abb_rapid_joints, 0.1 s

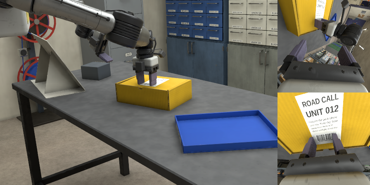R joints 66 11 -93 78 67 -76 -149, 519 12 95, 2 2 -100, 63 -77 0, 50. L joints 86 54 -127 134 -12 -33 -2, 406 123 222, 53 -66 -53, 33 -41 85, 94. Torso joints 444. Base. Camera 139 -1412 484, 22 93 -28, 97 -25 -7
T_ROB_R: MoveAbsJ [65.9,11.3,-93.3,78.2,67.2,-76.4,-149.1], vmax, fine, tool0;
T_ROB_R: g_MoveTo 49.6;
T_ROB_L: MoveAbsJ [86.4,54.2,-126.8,134.3,-11.8,-33.1,-1.6], vmax, fine, tool0;
T_ROB_L: g_MoveTo 93.6;
Set_torso [444.2];
Set_base [0.0,0.0,0.0];

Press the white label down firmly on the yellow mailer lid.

T_ROB_R: MoveAbsJ [65.4,10.9,-93.5,77.3,66.9,-76.0,-149.4], vmax, fine, tool0;
T_ROB_R: g_MoveTo 50.3;
T_ROB_L: MoveAbsJ [86.4,54.3,-126.9,134.3,-11.8,-33.1,-1.6], vmax, fine, tool0;
